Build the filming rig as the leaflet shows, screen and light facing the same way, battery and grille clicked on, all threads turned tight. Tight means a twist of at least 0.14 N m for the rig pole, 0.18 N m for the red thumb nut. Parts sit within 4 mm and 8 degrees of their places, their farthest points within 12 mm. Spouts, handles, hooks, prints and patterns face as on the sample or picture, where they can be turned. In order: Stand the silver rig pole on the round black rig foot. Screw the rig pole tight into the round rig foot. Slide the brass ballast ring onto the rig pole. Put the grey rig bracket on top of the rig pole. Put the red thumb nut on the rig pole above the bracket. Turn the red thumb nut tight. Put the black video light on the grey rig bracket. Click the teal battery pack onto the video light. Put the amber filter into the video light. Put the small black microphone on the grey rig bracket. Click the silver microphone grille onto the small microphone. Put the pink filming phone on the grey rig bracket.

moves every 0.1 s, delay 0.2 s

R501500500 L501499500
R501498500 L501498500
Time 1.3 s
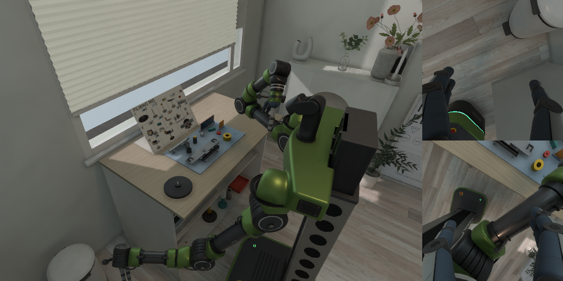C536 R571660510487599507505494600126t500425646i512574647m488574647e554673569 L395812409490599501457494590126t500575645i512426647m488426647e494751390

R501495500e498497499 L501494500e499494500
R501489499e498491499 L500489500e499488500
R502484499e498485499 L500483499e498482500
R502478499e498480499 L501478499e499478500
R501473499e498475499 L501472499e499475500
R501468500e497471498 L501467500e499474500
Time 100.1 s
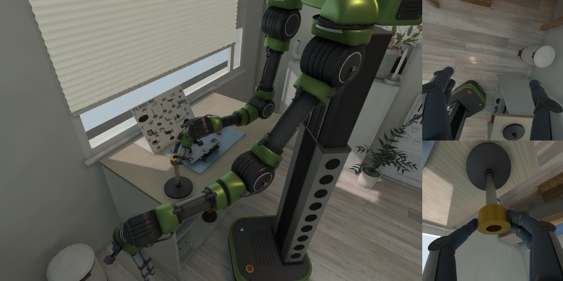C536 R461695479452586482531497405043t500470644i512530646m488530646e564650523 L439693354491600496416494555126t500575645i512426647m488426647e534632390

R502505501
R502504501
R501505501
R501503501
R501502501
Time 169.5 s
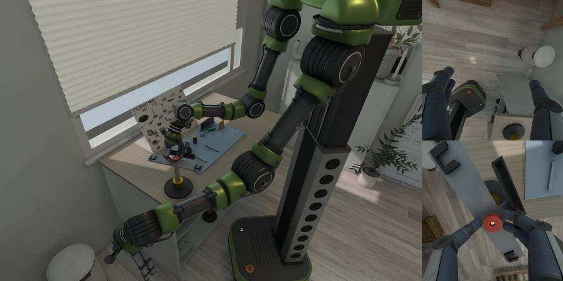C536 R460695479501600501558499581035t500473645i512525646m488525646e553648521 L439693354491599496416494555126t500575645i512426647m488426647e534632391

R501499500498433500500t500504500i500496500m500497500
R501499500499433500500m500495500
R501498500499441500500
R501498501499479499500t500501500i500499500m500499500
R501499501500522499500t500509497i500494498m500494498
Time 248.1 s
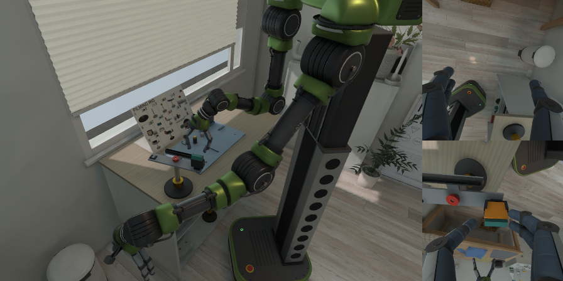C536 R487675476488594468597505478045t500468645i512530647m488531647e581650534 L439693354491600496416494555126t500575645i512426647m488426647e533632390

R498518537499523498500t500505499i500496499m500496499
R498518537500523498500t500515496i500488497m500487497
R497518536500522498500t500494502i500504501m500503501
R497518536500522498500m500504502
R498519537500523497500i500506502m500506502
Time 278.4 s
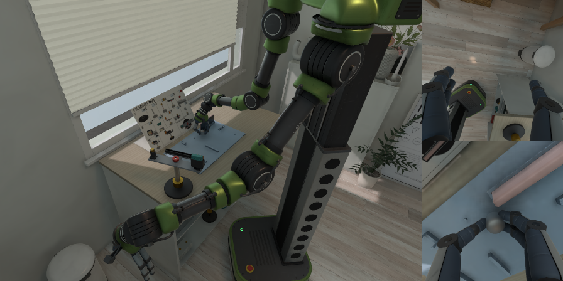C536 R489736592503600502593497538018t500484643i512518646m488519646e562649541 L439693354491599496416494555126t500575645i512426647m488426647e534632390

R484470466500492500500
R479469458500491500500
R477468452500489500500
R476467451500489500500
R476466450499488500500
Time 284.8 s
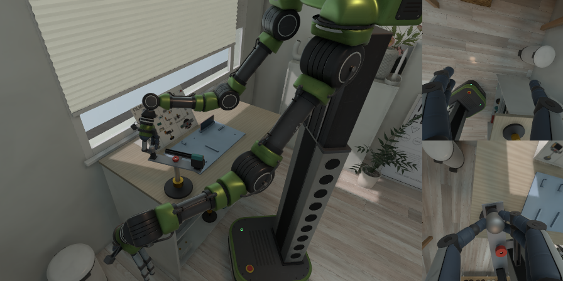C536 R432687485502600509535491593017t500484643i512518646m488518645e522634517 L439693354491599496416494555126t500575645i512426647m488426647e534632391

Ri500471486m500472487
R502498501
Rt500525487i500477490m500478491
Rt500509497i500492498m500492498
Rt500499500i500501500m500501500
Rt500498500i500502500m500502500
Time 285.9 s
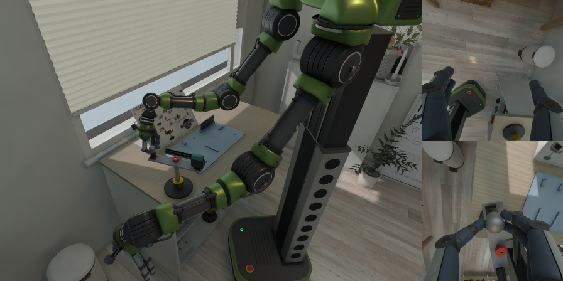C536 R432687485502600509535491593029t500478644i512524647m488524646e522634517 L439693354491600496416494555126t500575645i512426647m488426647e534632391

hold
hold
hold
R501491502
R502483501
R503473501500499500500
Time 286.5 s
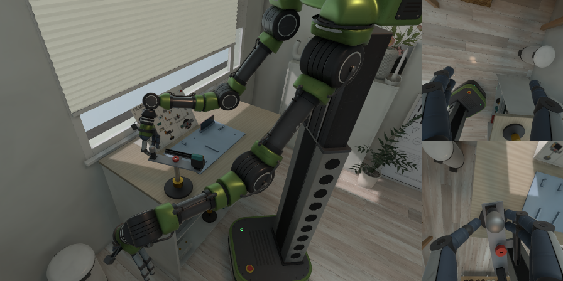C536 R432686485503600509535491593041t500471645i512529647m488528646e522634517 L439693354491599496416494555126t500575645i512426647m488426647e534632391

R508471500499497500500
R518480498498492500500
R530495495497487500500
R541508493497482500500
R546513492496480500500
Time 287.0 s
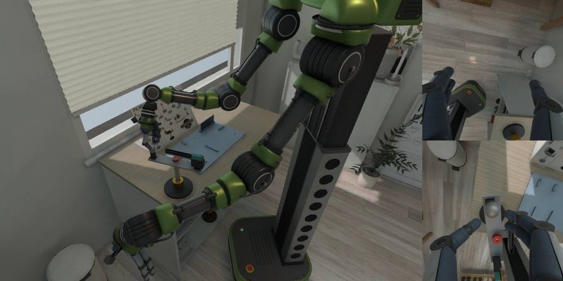C536 R437677484501600507528493596041t500471645i512529647m488528646e525636517 L439693354491600496416494555126t500575645i512426647m488426647e534632391

R547515492496480500500
R544515492496481499500
R537516493496484499500
R529518495497487499500
R518522498
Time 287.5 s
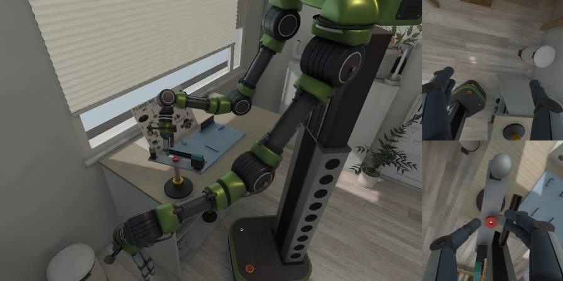C536 R455683480500600502501498600041t500471645i512529647m488528646e536642519 L439693354491599496416494555126t500575645i512426647m488426647e534632391

R509524500499496500500
R503523501
R501519501
R501511501
hold
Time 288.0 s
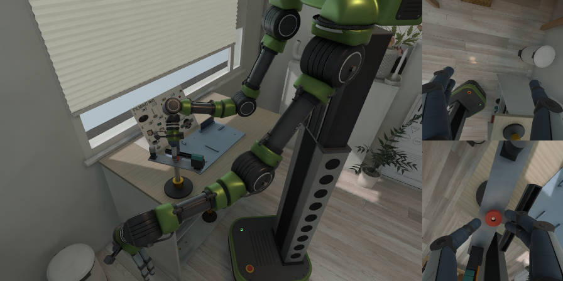C536 R461693479500600500491500600041t500471645i512529647m488528646e542645520 L439693354491600496416494555126t500575645i512426647m488426647e534632391

hold
hold
Rt500503501i500496500m500497501
Rt500504501i500495500m500496501
Rt500504500i500495500m500496500
Rt500506500i500495500m500495500
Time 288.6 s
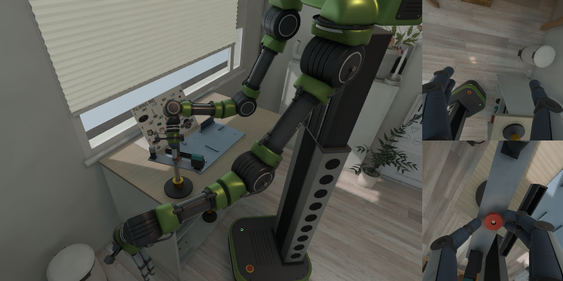C536 R461695478500600500492500600036t500473646i512526647m488527647e543645520 L439693354491599496416494555126t500575645i512426647m488426647e534632391

Rt500506500i500495500m500494500
Rt500505500i500495500
Rt500501500i500495500m500495500
Rt500502499i500499499m500499499
Rt500516494i500489496m500488496
Rt500530485i500479491m500478491
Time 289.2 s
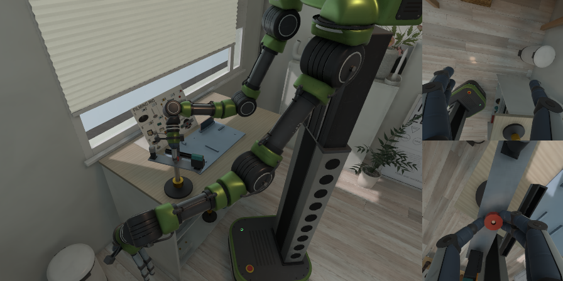C536 R460695479500600500492500600025t500478646i512520647m488521647e543645520 L439693354491599496416494555126t500575645i512426647m488426647e534632391

Rt500537478i500471487m500471487
Rm500471486
Rt500534480
Ri500472487
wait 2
R501499502500505500500
R501499502500510500500
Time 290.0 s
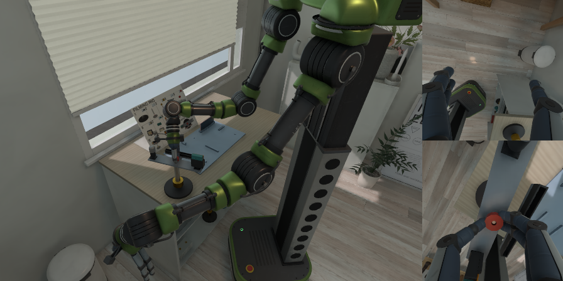C536 R460695478500600500492500600020t500482644i512518646m488519646e543645520 L439693354491600496416494555126t500575645i512426647m488426647e534632391

R501499502500514500500
R501498502499514500500
R501498502499515500500
R501499502499515500500
R501499502500512500500
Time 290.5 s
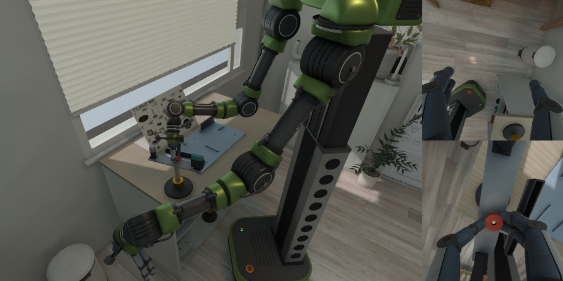C536 R460695478500600500509500600020t500482644i512518646m488519646e545646521 L439693354491600496416494555126t500575645i512426647m488426647e534632391

R502499501500509500500
R502499501500507500500
R502499502500507500500
R501499501500499500500
hold
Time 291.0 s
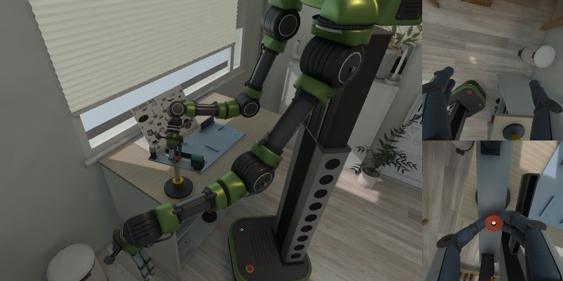C536 R460695478500600500522500598019t500482644i512517646m488519646e547646521 L439693354491600496416494555126t500575645i512426647m488426647e534632391

hold
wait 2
Rt500521490i500484493m500482493
Rt500504499i500497499m500497499
Rt500499500i500501500m500501500
Rt500498500i500502500m500502500
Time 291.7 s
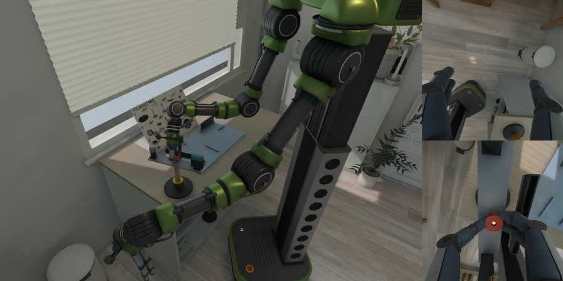C536 R460695478500600500519500598020t500482644i512518646m488520646e546646521 L439693354491600496416494555126t500575645i512426647m488426647e534632391

Rt500497500i500503500m500502500
Rt500494500i500507500m500505500
Rt500492500i500509500m500507500
Rt500494501m500505500
Ri500503500m500502500
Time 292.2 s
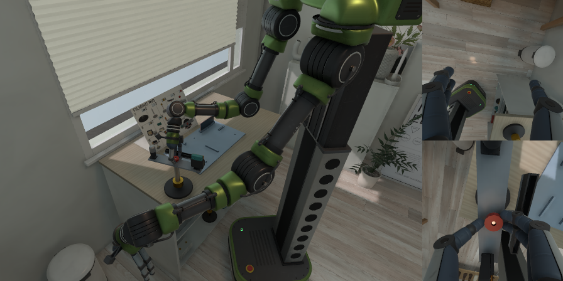C536 R460695478500600500520500598034t500474645i512525646m488526646e546646521 L439693354491599496416494555126t500575645i512426647m488426647e534632391

hold
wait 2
R501491501
R501482502
R502474507499502500500
R504472514499505500500t500504500i500497500m500496500
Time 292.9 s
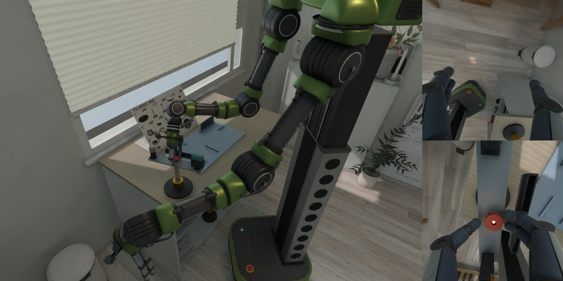C536 R460693478500600500520500598040t500471645i512528646m488528646e546646521 L439693354491599496416494555126t500575645i512426647m488426647e534632391

R508479527499511499500t500505500i500496500m500495500
R511488540499516499500t500505500
R514497551499520498500t500505500i500496500m500496500
R514499556498522498500i500496500m500496500
R514501557498523498500
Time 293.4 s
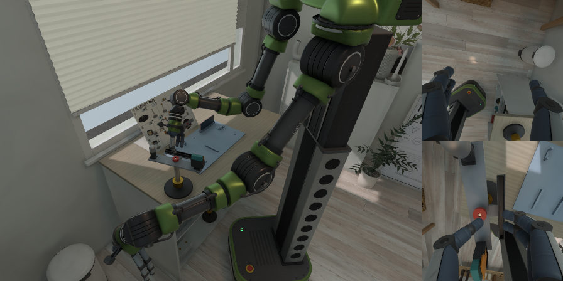C536 R463685488501600498533501594031t500476645i512524646m488524646e550647524 L439693354491600496416494555126t500575645i512426647m488426647e534632391

R514502557499523498500t500503499
R515504557499524498500t500510497i500494499m500493498
R515505557499524498500t500502500i500499500m500499500
R515508557499523498500t500497501i500500501m500501501
R515510557499523498500m500503501
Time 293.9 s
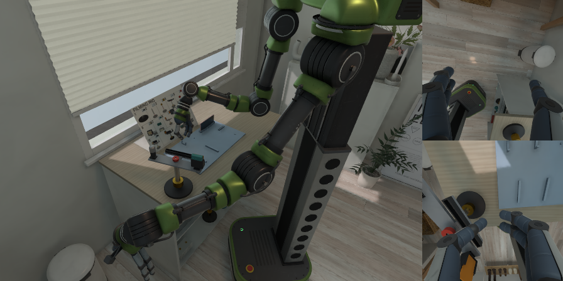C536 R469686513503600494564503577017t500484644i512519646m488518646e563650529 L439693354491600496416494555126t500575645i512426647m488426647e534632390

R515513557499523498500
R515515557499523498500
R515517557499523498500
R515519557499523498500
R515519557499523498500
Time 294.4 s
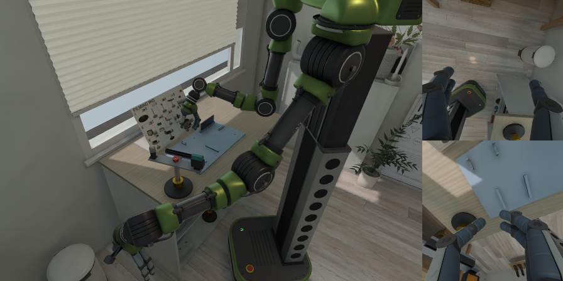C536 R476691538503599490587502549024t500479645i512520647m488520647e572651530 L439693354491599496416494555126t500575645i512426647m488426647e534632390

R515519557499523498500
R515519557499523498500
R514519557499524498500
R514520557499524498500
R514520556499523498500
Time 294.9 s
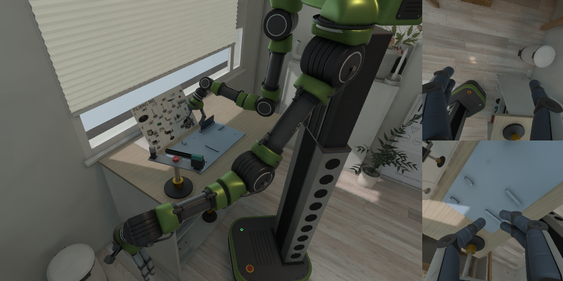C536 R483700563502599486599500516024t500479645i512520647m488520647e574651529 L439693354491599496416494555126t500575645i512426647m488426647e533632390

R515519556499523498500
R515519557499523498500
R515519557499523498500
R514519557500523498500
R514518555500523498500
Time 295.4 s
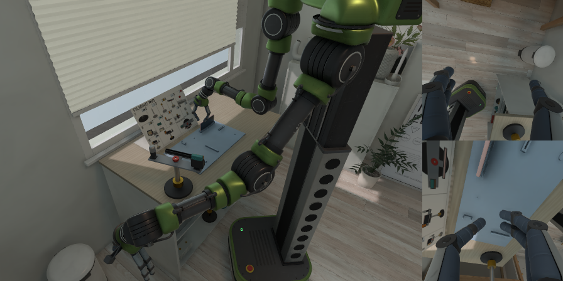C536 R490709588499599483598497479024t500479645i512520647m488520647e570651533 L439693354491599496416494555126t500575645i512426647m488426647e533632390

R514517552500522497500
R512515546499519498500
R511513539499516498500
R508510529500512499500
R506506520500508499500
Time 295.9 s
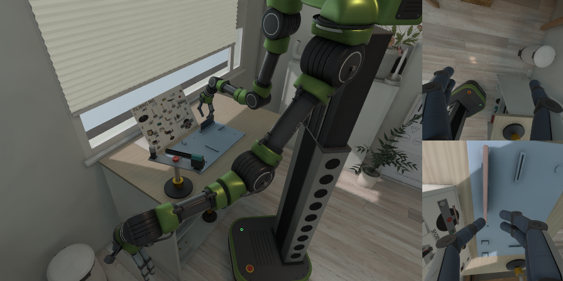C536 R496717613497598481585493447024t500479645i512520647m488520647e563649544 L439693354491599496416494555126t500575645i512426647m488426647e533632390

R504503511501504500500
hold
hold
R501499499500500500500
hold
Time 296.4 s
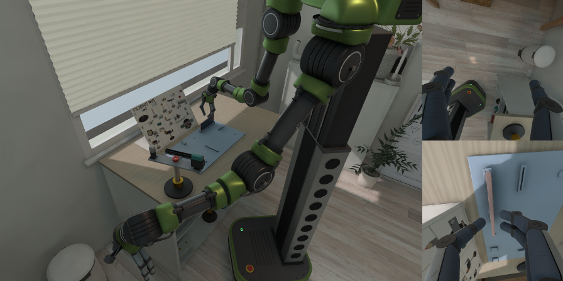C536 R498719618496598482580493441024t500479645i512520647m488520647e562648547 L439693354491599496416494555126t500575645i512426647m488426647e533632390

R501500500
R500507499500501500500
R501514498499501499500
R501521498
R501522500
R501521500
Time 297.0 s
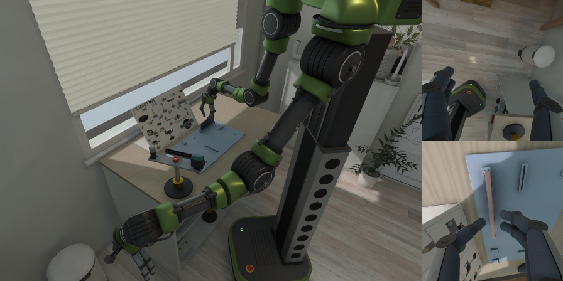C536 R498723618496598481580491440024t500479645i512520647m488520647e561648548 L439693354491599496416494555126t500575645i512426647m488426647e533632390

R501517500
R501511499
hold
hold
R501499500t500504500i500495500m500496500
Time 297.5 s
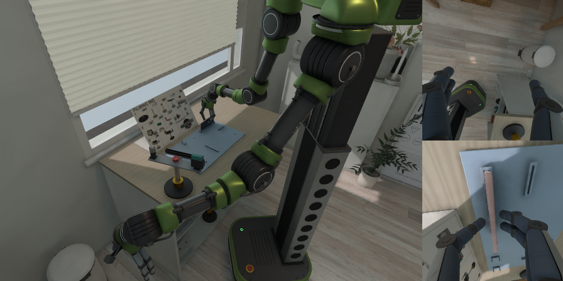C536 R497730618497598480580491440024t500479645i512520647m488520647e560647550 L439693354491599496416494555126t500575645i512426647m488426647e533632390

Rm500495500
Rt500505500i500494500m500495500
Rt500505500i500494500m500495500
Rt500505500i500494500m500495500
Rt500505500i500494500m500495500
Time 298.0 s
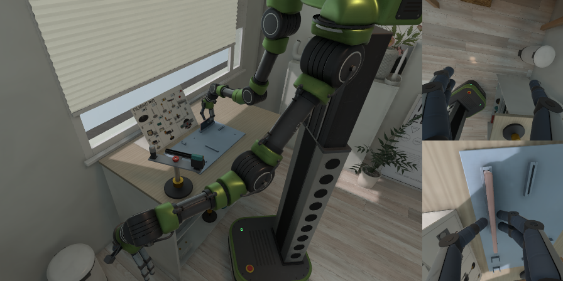C536 R497730618497598481580491440013t500484645i512514647m488515647e560647550 L439693354491599496416494555126t500575645i512426647m488426647e533632390

Rt500505500i500494500m500495500
Rt500499500i500499499m500495500
Rt500504498i500495498m500497499
Rt500513494i500489495m500491496
Rt500522489i500483492m500486493
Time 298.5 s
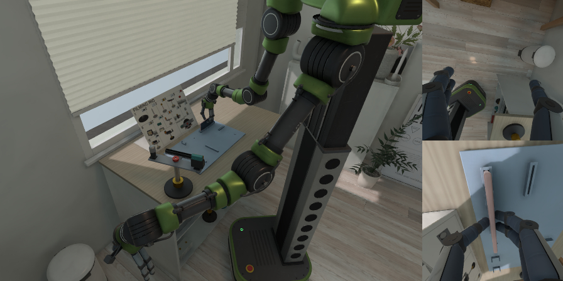C536 R497730618496598481580491440006t500487646i512510647m488510647e560647550 L439693354491599496416494555126t500575645i512426647m488426647e533632390

Rt500523488i500482491m500484492
Ri500481491
Rt500521489
Rm500484492
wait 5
R501498499
hold
hold
